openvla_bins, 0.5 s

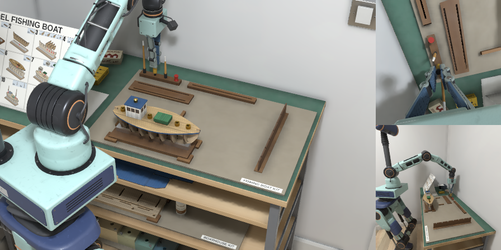R -112 -220 2045, 0 77 64, -38 59 -71, 12. Camera 2017, 0 -77 -64

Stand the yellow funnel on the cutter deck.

128 113 54 128 128 128 0
